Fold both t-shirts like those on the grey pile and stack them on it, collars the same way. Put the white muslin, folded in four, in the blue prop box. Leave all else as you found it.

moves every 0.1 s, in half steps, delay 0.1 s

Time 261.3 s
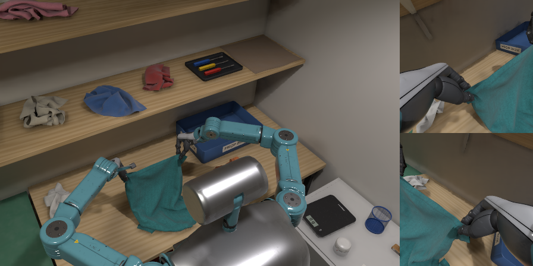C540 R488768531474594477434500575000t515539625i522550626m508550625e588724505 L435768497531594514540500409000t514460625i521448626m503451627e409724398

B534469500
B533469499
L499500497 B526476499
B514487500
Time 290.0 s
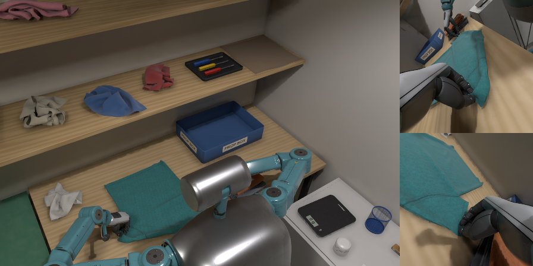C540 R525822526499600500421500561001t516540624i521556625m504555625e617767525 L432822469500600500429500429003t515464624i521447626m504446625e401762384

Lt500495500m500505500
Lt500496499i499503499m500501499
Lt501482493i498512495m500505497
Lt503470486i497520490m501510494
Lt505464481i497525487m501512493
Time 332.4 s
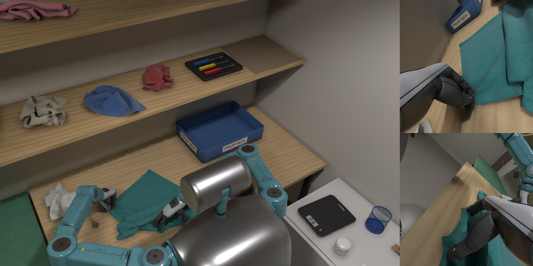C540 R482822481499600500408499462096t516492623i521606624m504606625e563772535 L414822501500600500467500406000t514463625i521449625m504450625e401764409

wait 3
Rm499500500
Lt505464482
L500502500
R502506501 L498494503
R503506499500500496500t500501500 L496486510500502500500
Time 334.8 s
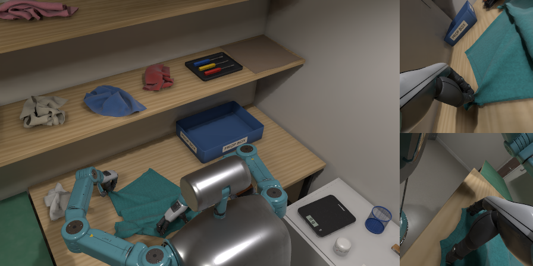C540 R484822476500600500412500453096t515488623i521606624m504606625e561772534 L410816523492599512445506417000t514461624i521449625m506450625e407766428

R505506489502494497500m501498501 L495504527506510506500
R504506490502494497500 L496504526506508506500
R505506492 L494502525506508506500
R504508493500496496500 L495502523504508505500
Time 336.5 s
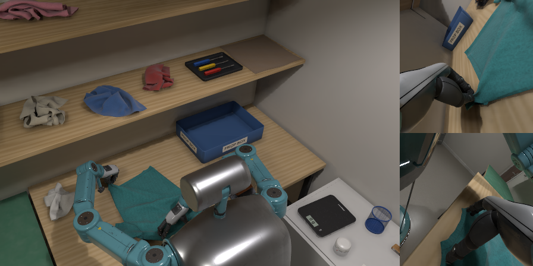C540 R486822473499600500415500447096t515488623i521606624m504606625e560772534 L408817534487597521435508425000t514461624i521449625m506450625e413769439

hold
hold
Rm501499501
hold
hold
hold
hold
hold
hold
hold
hold
Rm502499501
hold
hold
hold
hold
hold
Rm501498501
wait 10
Rm500498500
hold
hold
hold
hold
Rm501498501
hold
Rm501498502
hold
hold
hold
hold
hold
Rm501499500
L499500502
L497500505
L494502510503500502500
L490502512
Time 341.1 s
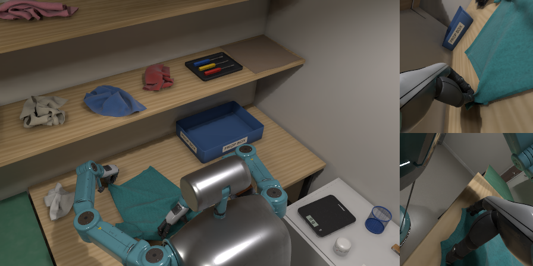C540 R486822473499600500415499447096t515488623i521606624m504606625e560772534 L408817534487597521435508425000t514461624i521449625m506450625e413769439

L487504513504500505500
L489502514
Rm502499501 L490502512503500502500
L493502507503500502500
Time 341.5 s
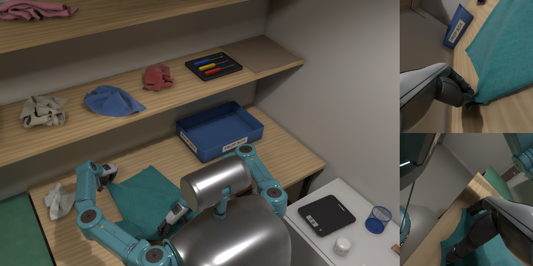C540 R486822473499600500415500447096t515488623i521606624m504606625e560772534 L406817537485596523434508425000t514461624i521449625m506450625e415769442

hold
Rm501499501
hold
hold
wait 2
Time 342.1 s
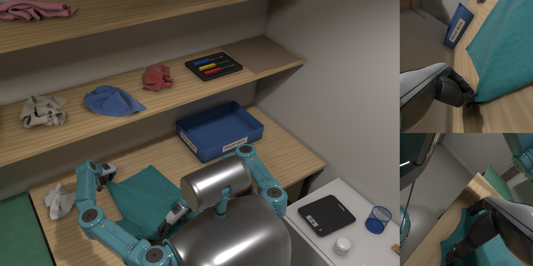C540 R486822473499600500415500447096t515488623i521606624m504606625e560772534 L405818538484596525434508425000t514461624i521449625m506450625e416770443

hold
hold
hold
Rm501499500
hold
hold
hold
hold
hold
hold
Rm501499501
hold
hold
hold
hold
hold
hold
Rm500499501
hold
hold
Rm501499501
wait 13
Rm502499500
hold
hold
Rm501499501
hold
hold
hold
hold
R502484501t500505501i500496501m501498500
R501460503500500496500t500511501i500489501m500493500
R498446506t500515501i500485501m499488500
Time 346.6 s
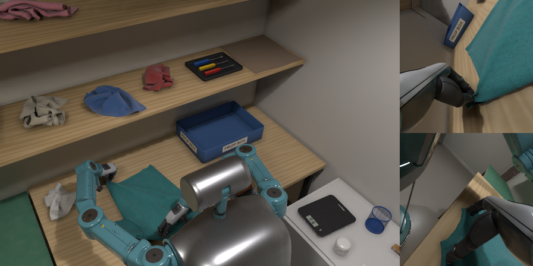C540 R486821473500600500415500447096t515489623i521605625m505606625e560772534 L405818538484596525434508425000t514461624i521449625m506450625e416770443

R497446508499502497500t500513500i500488500m499488500
R496460514499504497500t500512500i500488500m500488500
R493476519500506500500t500513500i500488500m500488500 L500500500
R491484530502506501500t500514500i500488500m500488500
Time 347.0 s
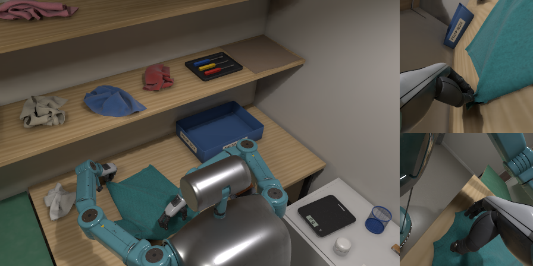C540 R485810475502600500414502448068t515506624i521587625m504591625e560765535 L405817538484595525434508425000t514461624i521449625m506450625e416770443

R488488542502508501500t500512500i500488500m500488500
R482488555502508501500t500510500i500489500m500488500e516486505
R477490566502510501500t500507500i500495500m500488500e517486503 Le499492502
R473492577502510501500t500502500i500496500m500495500
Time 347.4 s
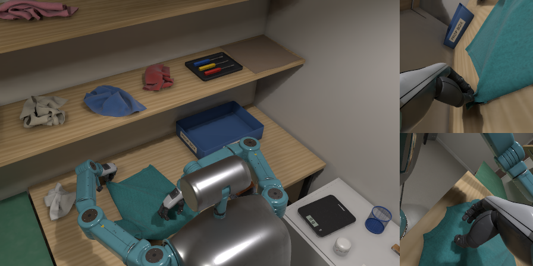C540 R483807484501600501412501453037t515521624i521572626m504576625e562763536 L405817538484595525434508425000t514461624i521449625m506450625e416770443

R471492583502510501500i500499500
R469494590503510502500t501511498i500491498m500497499
R467496593503510502500t500502500i500499500m500497500
R467496590503508502500t500506498i500496499m500497499
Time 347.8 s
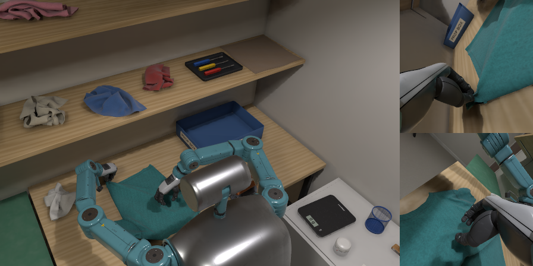C540 R476805501500600502408501460027t515526624i521566625m504570625e565762536 L405817538484595525434508425000t514461624i521449625m506450625e416768443

R469498587502510501500t500496501i500503501m500500501
R471500583503512502500e487496499
R471502579503512502500e485496498
R473502577502514504500e483500497
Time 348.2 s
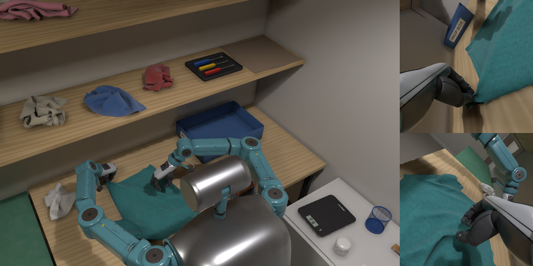C540 R470805520499600503406501467025t515527624i521566625m504568626e563763536 L405818538484596525434508425000t514461624i521449625m506450625e416769443

R473504577502514504500m500500499
R474508576503514502500
R473510573503514502500
R475510569503514502500
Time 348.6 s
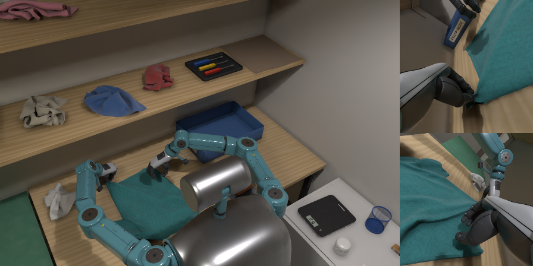C540 R464806537498600505403499476026t515526625i521567626m504568625e558763535 L405817538484595525434508425000t514461624i521449625m506450625e416768443

R476510565502512504500
R477512559502512504500
R480514551503512502500
R482518543503510502500
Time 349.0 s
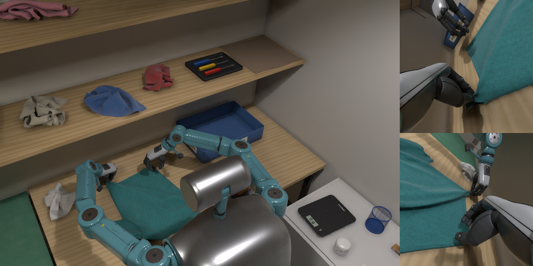C540 R458808551497600506401498485026t515526625i521567626m504568625e551765532 L405817538484596525434508425000t514461624i521450625m506450625e416768443

R481522538
R482530532502502501500
R485534524
R491524514
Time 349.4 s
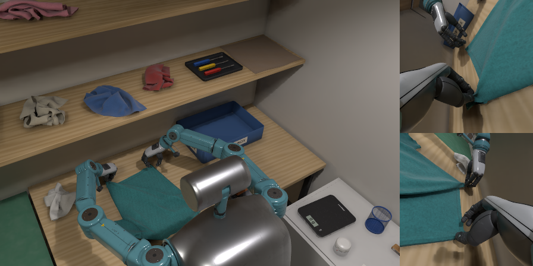C540 R454813559496600507401497490026t515526625i521567626m504568625e543767529 L405817538484596525434508425000t514461624i521450625m506450625e416768443

hold
R500500500
hold
hold
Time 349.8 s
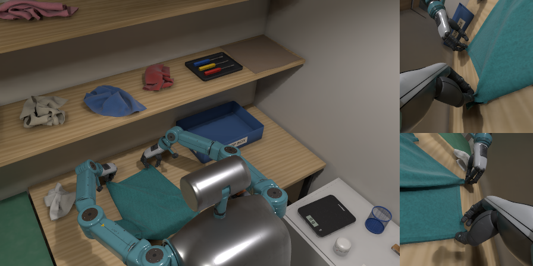C540 R453816561496600508401497490026t515526625i521567626m504568625e541768527 L405817538484596525434508425000t514461624i521450625m506450625e416768443

R500502500
R500510500
R501518498
R501520498
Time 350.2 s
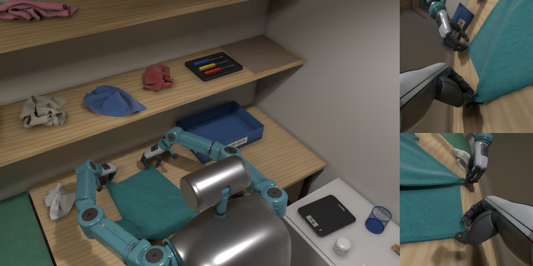C540 R453818561496600508401497490026t515526625i521567626m504568625e541769527 L405817538484596525434508425000t514461624i521450625m506450625e416768443

R501520498
R501520498
R501520498
R500516500
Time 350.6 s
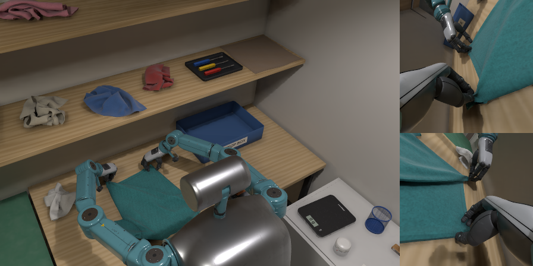C540 R453822560496600508401497490026t515526625i521567626m504568625e541771527 L405817538484596525434508425000t514461624i521450625m506450625e416769443

Ri500501500
R502512501
hold
R502510501
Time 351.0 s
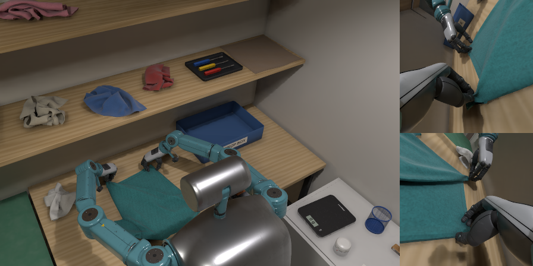C540 R454822560496600508401497490026t515526624i521567625m504568625e541771527 L405817538484595525434508425000t514461624i521450625m506450625e416769443

R500508500
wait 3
Rt500505500i500495500m500496500
R497506501
R496508500t500506500i500494500m500496500
R494508498t500505500i500494500m500496500
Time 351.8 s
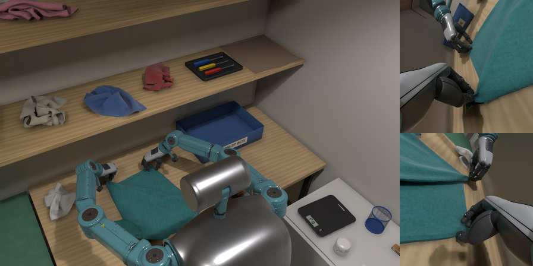C540 R453822560496600508401497490020t515529625i521563626m504564625e540771527 L405817538484595525434508425000t514461624i521450625m506450625e416769443

R494506498t500505500i500494500m500496500
R493506500t501505500i500494500m500496501
R493506500t501506500i500494500m500496501
R496508500t500506500i500494500m500495500
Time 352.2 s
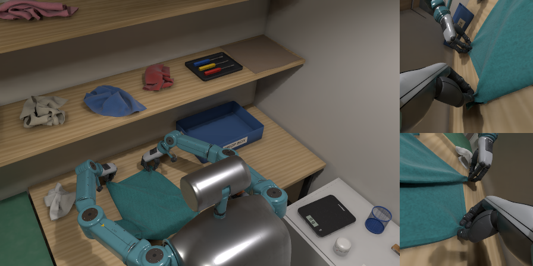C540 R451822560496600508401497490009t515534625i521556626m504560626e539771526 L405817538484596525434508425000t514461624i521450625m506450625e416769443

R497508501t500506499i500494499m500494499
Rt500507499i500493498m500494499
R500506500t501507500m500495500
Rt501502499i500498499m500495500
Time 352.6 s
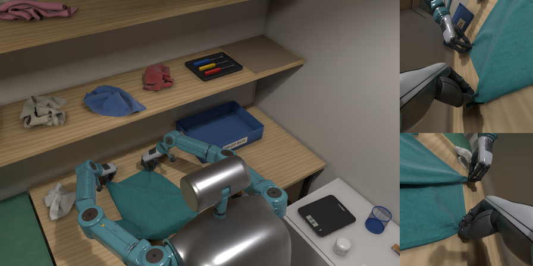C540 R451821560496600508401496490000t515538625i522552626m504553625e537771525 L405817538484595525434508425000t514461624i521450625m506450625e416768443

R500508500m500495500
Rt501510497i499494498m500499499
Rt503524492i498486495m500496497
Rt505535484i497479490m501492495
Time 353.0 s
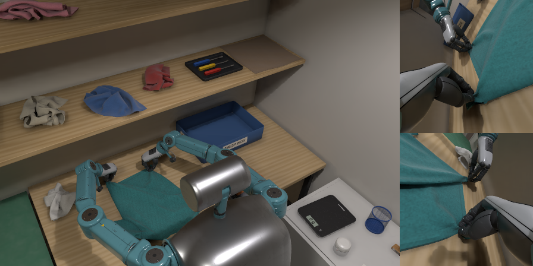C540 R451822560496600508401497490000t514539625i521551626m504549625e537771525 L405817538484595525434508425000t514461624i521450625m506450625e416769443

Rt506538480i497476487m501491494
Rt506532482
Rt506529484
Ri497481490
hold
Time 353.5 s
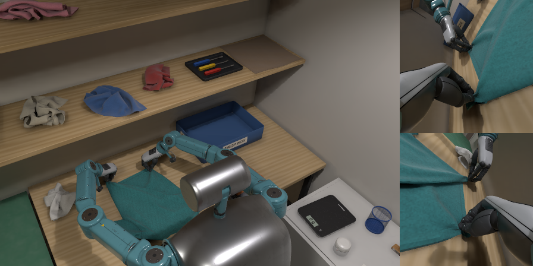C540 R451822560496600508401497490000t514549623i522548625m506549624e537771525 L405817538484596525434508425000t514461624i521450625m506450625e416769443

R502500501i497480489m499490495
R503492502500502500500
R506486506502504501500
R506480509503504502500 L500500500501500498500
R508482510502504504500
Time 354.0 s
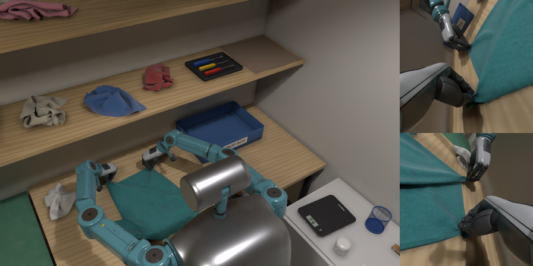C540 R451820561496600509400496492000t514549623i521547625m506549624e538771526 L405817538484596525434508425000t514461624i521450625m506450625e416769443

R507488511502504504500
R510496514502508504500
R512498515504510505500 L498502499
R515500517504512505500
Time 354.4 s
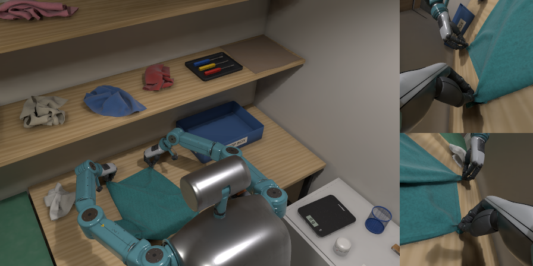C540 R453818564493599511400494496000t514549623i521547625m506549624e542770528 L405817538484596525434509425000t514461624i521450625m506450625e416769443

R514502519504512505500t504519491i498487494m499494497 L499502497
R514502519502512504500 L498504496
R515502517502510504500t504518492i498488494m499494497 L496504495
R515502517502510504500t503511495i500491496m499497498
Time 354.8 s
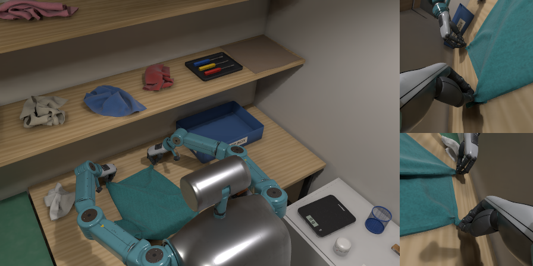C540 R456818568491599514401490505000t513548623i521549625m505549624e548771531 L405818537484596525434509425000t514461624i521450625m506450625e415769442

R515502517503508502500t502505497i500495498m499499500 L497502498
R511502512503506502500t501501499i499499500m500500501
Rt501497500i499501501m500502501 L498502499
Rt500497500i500501500
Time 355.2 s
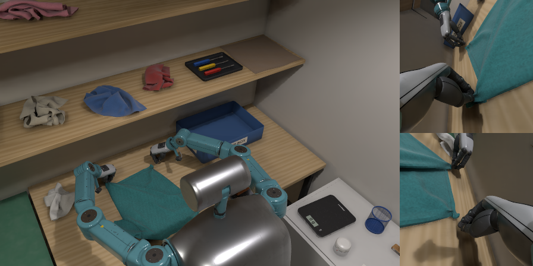C540 R459818571490598517401488510000t513547622i523550626m503550625e552771532 L404818537485596525434509425000t514461624i521450625m506450625e415769442

Rt500496500i500501500m499502501
Rt500498499
Rt500500499i501502500
R500494496497498498500t501499500i502505501m499502500
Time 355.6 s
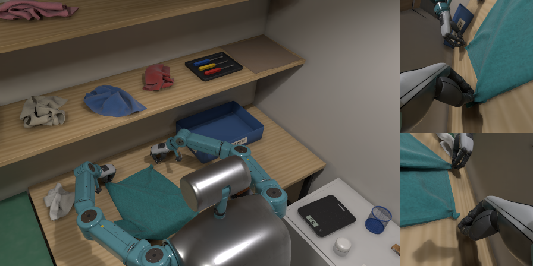C540 R459818571490598517401488510000t512544622i522547625m502551626e553771532 L404818537484596525434509425000t514461624i521450625m506450625e415769442

R497484486492496495500t501491501i502512503m500508501
R492480479488492493500t501482501i502521503m500515501
R487484473486490491500t501481501m500514500
R481490467486490491500i500511499m501510499
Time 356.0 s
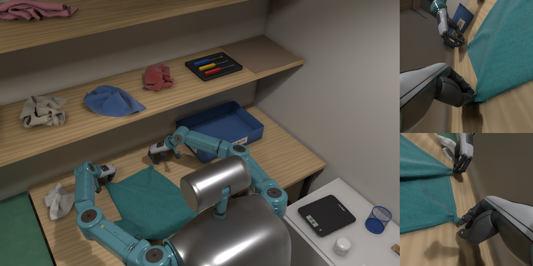C540 R458815567493599510400493506015t512532623i524561628m502563627e550770532 L404818537484596525434509425000t514461624i521450625m506450625e415769442

R473498460488488493500t501495501i499507499
R471502463491488492500i498504499
R477504473493490493500
R485512483493492496500t501501500i499500499m501500500
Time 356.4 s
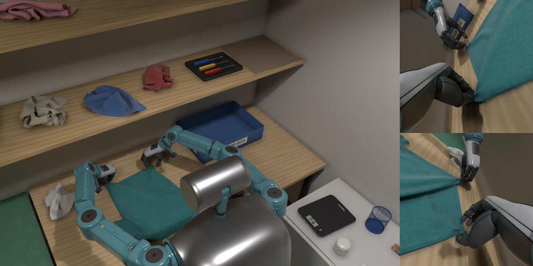C540 R453815559499600502400499498031t513523624i523570626m503569626e541768528 L404818537484596525434509425000t514461624i521450625m506450625e415769442

R493524493
R498526499
Rt501501501i499499500m500499500
hold
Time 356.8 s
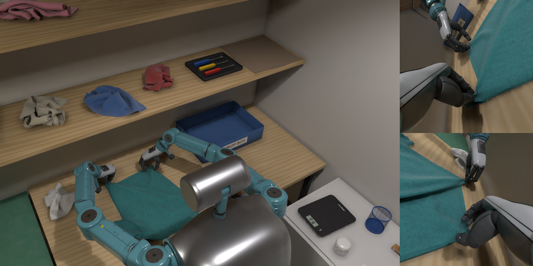C540 R452819557500600499400500496030t514524624i522569626m504569626e536769525 L404819537484596525434509425000t514461624i521450625m506450625e415769442

hold
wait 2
R500502500
R500508500
R500512500
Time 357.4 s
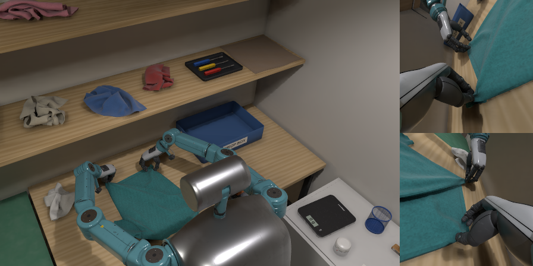C540 R452819558500600500400500496029t515525625i521569626m504569626e536770525 L404818537484596525434509425000t514461624i521450625m506450625e415769442

R500514500
R500514500
R500512500
R500510500
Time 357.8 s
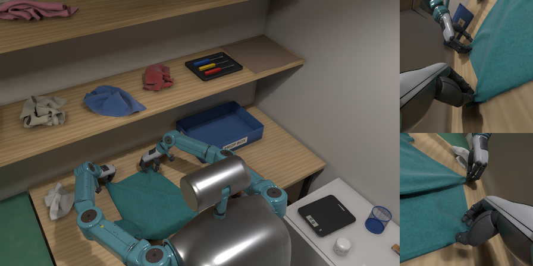C540 R452822558500600500400500496028t515525625i521568626m504568625e536771524 L404818537484596525434509425000t514461624i521450625m506450625e415769442

hold
Rt501500500
R502508501i500501500m501501500
hold
R502506501
Rt501501499m500502500 L500500500
Ri500501500
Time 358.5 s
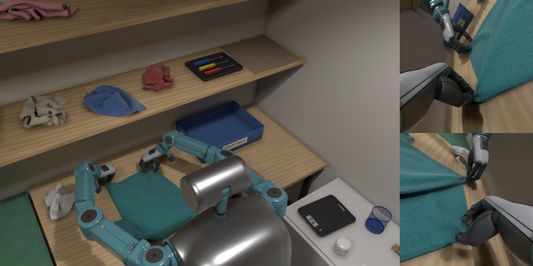C540 R452822558500600500400500496028t515525625i521568625m505568625e536771524 L404818537484596525434509425000t514461624i521450625m506450625e415769442

hold
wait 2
R505506503500502500500t500504500i500497500m500499500
R507506507501506498500t500508499i500494499m500498500
R511506512499506497500t500509498i500493498m500497499
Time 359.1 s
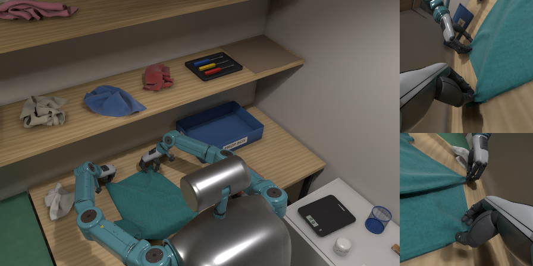C540 R452822558499600500400499496027t516526624i521568625m505569625e536771524 L404818537484596525434509425000t514461624i521450625m506450625e415769442

R513506513498506499500t500505499i500495499m500497500
R515506514500508500500t499500500i500499500
R516506515501508498500t500497501i500501501m500500501
R516506515499508497500
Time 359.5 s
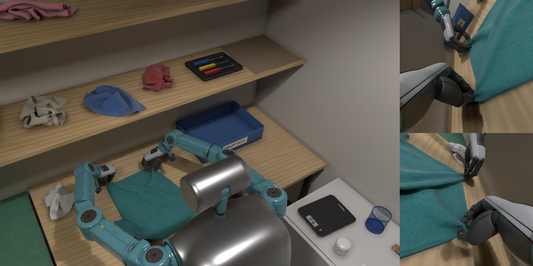C540 R454822560499600500400499501015t516533622i521562624m505565624e539772526 L404818537484596525434509425000t514461624i521450625m506450625e415769442

R516506515499508497500t500497501
R518508516500508500500
R518508516500508500500
R518506516499508497500
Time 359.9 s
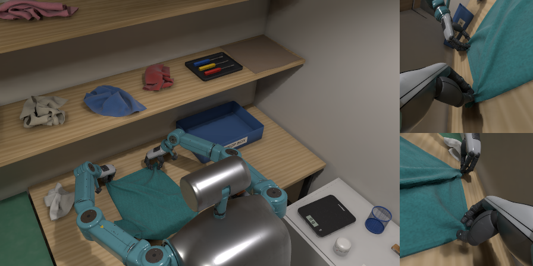C540 R457822563499600500400500506019t516531623i521563625m505565625e542772528 L404818537484596525434509425000t514461624i521450625m506450625e415769442

R515508517499508497500t499498501
R514508516501508498500i500501501
R515506514501508498500
R516508512498508499500
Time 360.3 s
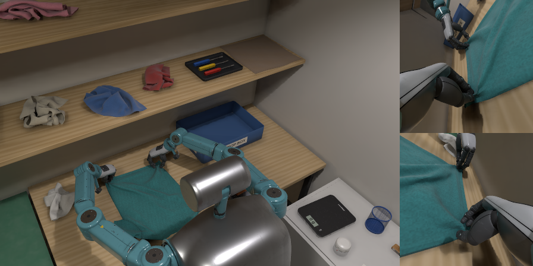C540 R460822566500600500401500512020t516530624i521564625m505565625e545772529 L404818537484596525434509425000t514461624i521450625m506450625e415769442

R512508510498506499500i500499500m500499500
R509508508
hold
hold
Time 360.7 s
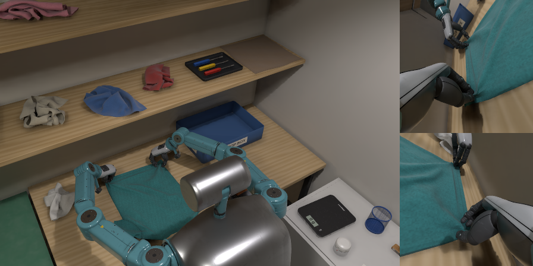C540 R461822567500600499401500516021t515529624i522564626m505565625e547772530 L404818537484596525434509425000t514461624i521450625m506450625e415769442

hold
hold
R504486500501500498500
R506466499502498497500
R504456493501496498500t500501500
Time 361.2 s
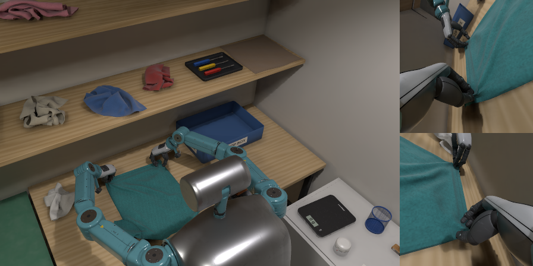C540 R462820568500600500401500516021t515529624i521564626m505565625e547772530 L404819537484596525434509425000t514461624i521450625m506450625e415769442

R502462485500496500500t500498500i500503500m499502501
R501470479500494500500t500496500i500505500m499504501
R499478471500492500500
R495480459500490500500m500502500
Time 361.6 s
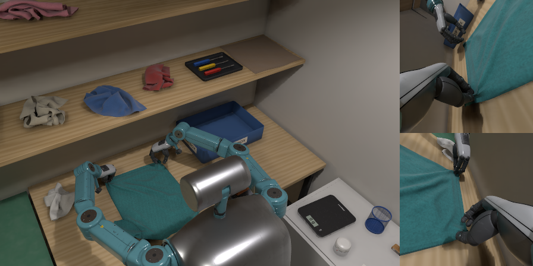C540 R463812564501600501401501512026t515526624i521567626m504567626e550768532 L404818537484596525434509425000t514461624i521450625m506450625e415769442

R494480449500490500500
R492482438500490500500
R488484429500490500500
R484486421498488499500e502490501
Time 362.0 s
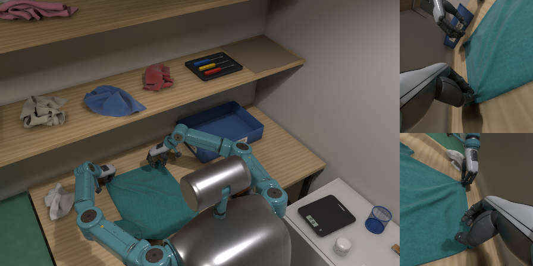C540 R461808552500600501400500504028t515525624i521568626m504569626e553768533 L404818537484596525434509425000t514461624i521450625m506450625e415769442

R482488416498488499500
R479490413498488499500
R479492413500488500500
R479496418500488500500
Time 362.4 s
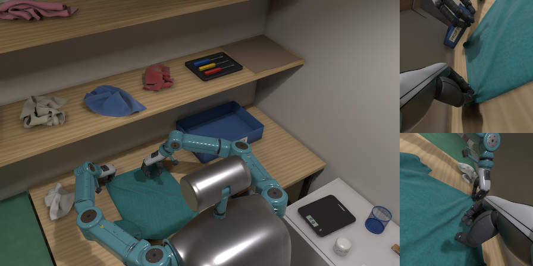C540 R457806534501600501400501496028t515525624i521569626m504569626e552766533 L404818537484596525434509425000t514461624i521450625m506450625e415769442

R478498422500488500500
R474500425498490499500
R472502425497490501500e466496486
R469502426499488502500
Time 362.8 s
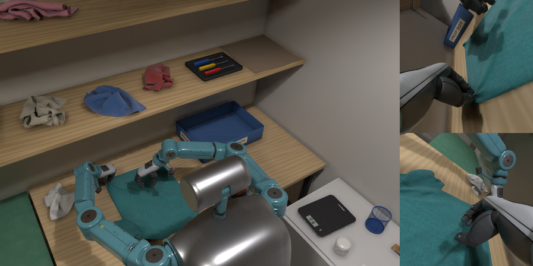C540 R452805518501600501401501488028t515525624i521569626m504569626e547766531 L404818537484596525434509425000t514461624i521450625m506450625e415769442

R467500425500488500500
R465502424500488500500
R463502427500490500500
R464502430500490500500
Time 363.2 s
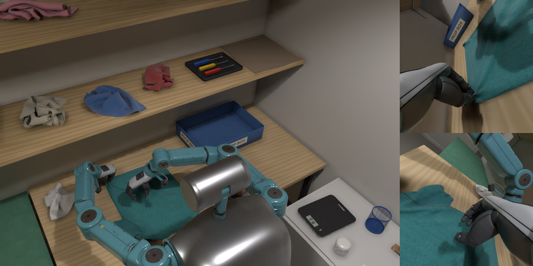C540 R445806501501600501402501479028t515525624i521569626m504569626e538766526 L404819537484596525434509425000t514461624i521450625m506450625e415769442

R464502433500490500500e455494469
R466504434499490502500e457480471
R467506439499490502500e463480469
R470504443500490500500e462490467
